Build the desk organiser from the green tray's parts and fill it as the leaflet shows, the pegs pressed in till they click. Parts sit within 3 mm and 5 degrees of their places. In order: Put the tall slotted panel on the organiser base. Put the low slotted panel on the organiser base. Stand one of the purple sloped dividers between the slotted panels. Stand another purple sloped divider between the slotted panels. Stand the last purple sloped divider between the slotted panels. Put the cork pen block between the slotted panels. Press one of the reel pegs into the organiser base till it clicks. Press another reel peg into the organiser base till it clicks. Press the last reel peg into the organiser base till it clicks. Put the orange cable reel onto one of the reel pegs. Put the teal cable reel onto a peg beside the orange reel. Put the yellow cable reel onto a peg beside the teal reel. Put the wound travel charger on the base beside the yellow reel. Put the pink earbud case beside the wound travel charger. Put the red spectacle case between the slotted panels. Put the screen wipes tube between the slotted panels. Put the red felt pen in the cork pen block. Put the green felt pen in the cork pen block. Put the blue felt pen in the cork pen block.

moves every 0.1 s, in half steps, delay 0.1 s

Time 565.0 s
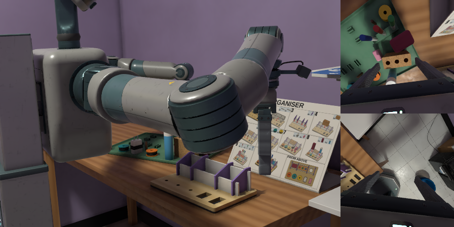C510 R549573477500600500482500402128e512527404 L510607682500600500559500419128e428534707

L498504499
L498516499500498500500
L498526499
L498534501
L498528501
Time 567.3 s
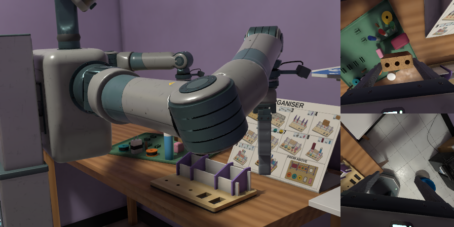C510 R549573477500600500482500402128e512527404 L510593681500600500560500420111e428529707

L507388462
L506418458
L510450445498498499500
L516474421e544480485
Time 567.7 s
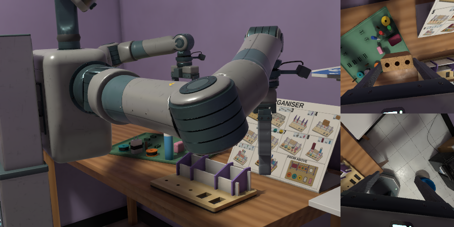C510 R549573477500600500482500402128e512528404 L511576675500600500560500420111e432521706

L522488394496498499500e560486480
L528494373497498497500e574488473
L531498361497498497500e584492468
L531498355497498497500e590490461
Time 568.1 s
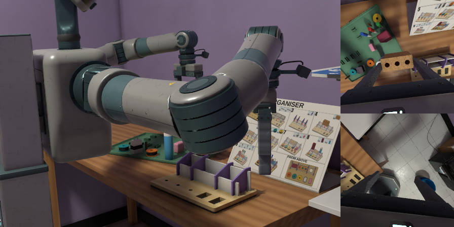C510 R549573477500600500482500402128e512528404 L515574660501600499561499421111e439518703

L532500351497498497500e596490455
L532500351495496496500e598490449
L530502351e599494445
L530504351494496498500e601494437
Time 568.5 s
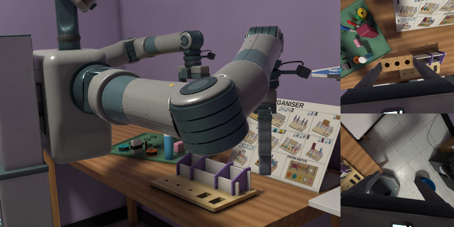C510 R549573477500600500482500402128e512528404 L520575637502600498562497422111e453517697

L529508354e600496433
L529512363497498497500
L527516375497498497500
L523522390
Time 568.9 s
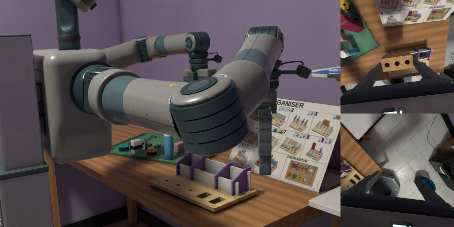C510 R549573477500600500482500402128e512528404 L524576615503600496564495423111e469515686

L518526407
L513530425497500497500
L510534445
L505538462
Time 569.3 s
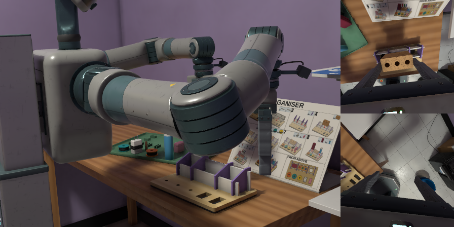C510 R549573477500600500482500402128e512528404 L527580601504600495564494423111e479517677

L502536478
L501530490
L499522496
L498514499
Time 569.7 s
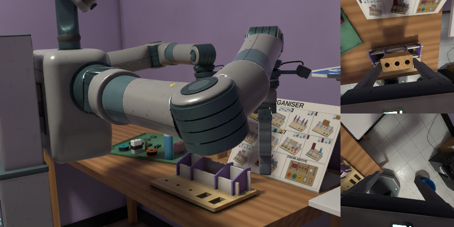C510 R549573477500600500482500402128e512528404 L528586597505600495564493423111e482521674

L498508499
hold
hold
hold
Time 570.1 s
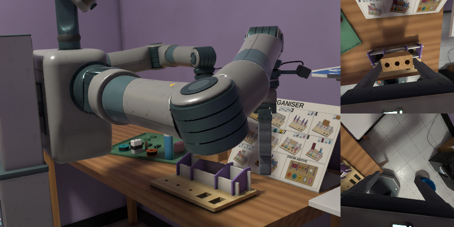C510 R549573477500600500482500402128e512528404 L528588597505600495564493423111e482522674

hold
L496500499
L496504499
L497508497
L499512498
L496512499
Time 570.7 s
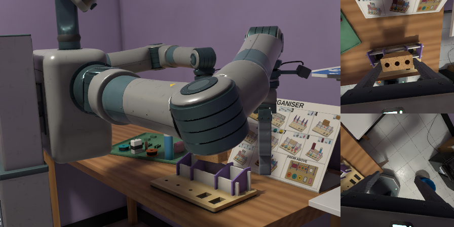C510 R549573477500600500482500402128e512528404 L528589597505600495564493423111e483523674

L495512505
L492510506
L494510507502500501500
L495510503
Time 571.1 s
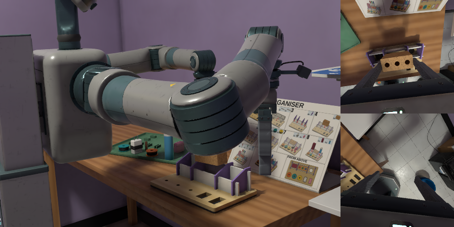C510 R549573477500600500482500402128e512528404 L528591597505600495564493423111e482524674

L498510499503500503500
L501510496505500504500
L503512497505500505500
L503512497507500506500
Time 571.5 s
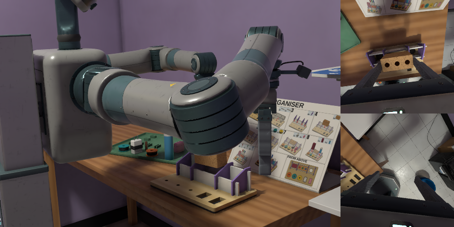C510 R549573477500600500482500402128e512528404 L528593597503600497564495423111e483525674

L502512499
L502512499505500504500
L502512501
L502512501
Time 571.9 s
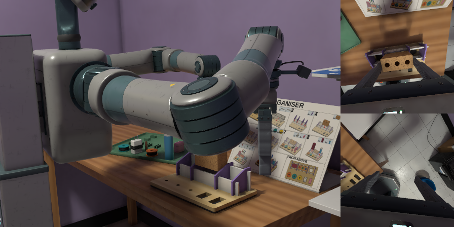C510 R549573477500600500482500402128e512528404 L529595596500600499564499423111e486525671

L499512502
L500512500e503504497
L498514501e504500495
L498514501e504502495
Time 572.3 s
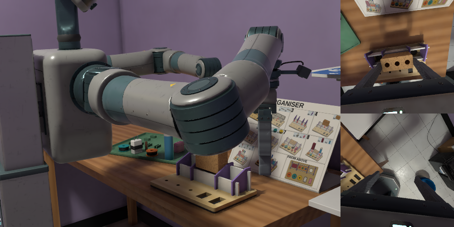C510 R549573477500600500482500402128e512528404 L529597597500600500564500423111e486526670

L496514499e503508497
L496512499
L496514499
L498514501
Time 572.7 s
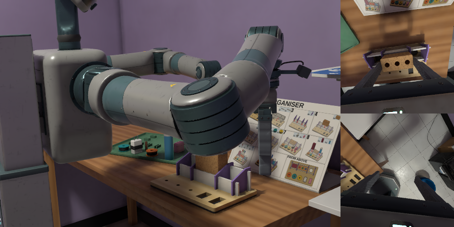C510 R549573477500600500482500402128e512528404 L529600596500600500564500423111e486527670

L498514501
L498514501
L498514501
L498514501
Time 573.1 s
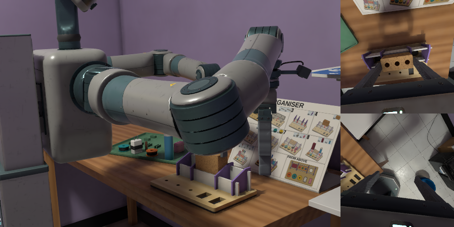C510 R549573477500600500482500402128e512528404 L529602596500600500564500423111e486529670

L498514501
L498514499
L498514499
L498514499
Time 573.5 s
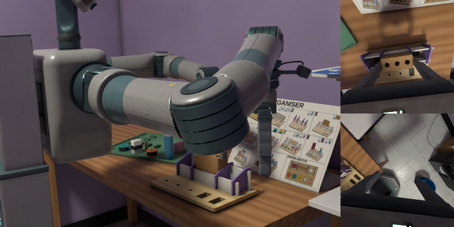C510 R549573477500600500482500402128e512528404 L529605597500600500564500423111e486530670

L498514499
L496514501
L498514501
L498514501
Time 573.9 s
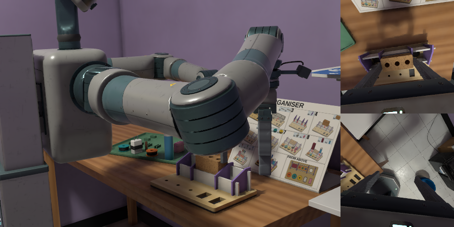C510 R549573477500600500482500402128e512528404 L529607596500600500564500423111e487532670

L498512501
hold
hold
hold
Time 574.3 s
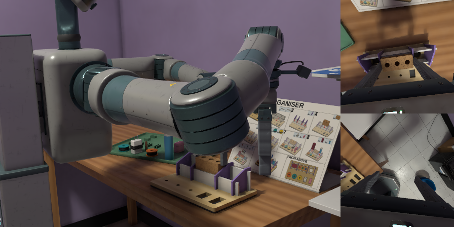C510 R549573477500600500482500402128e512528404 L529609597500600500564500423111e487533670

hold
L498500499500500500514
L498500499500500500508
L498498499
L498482501
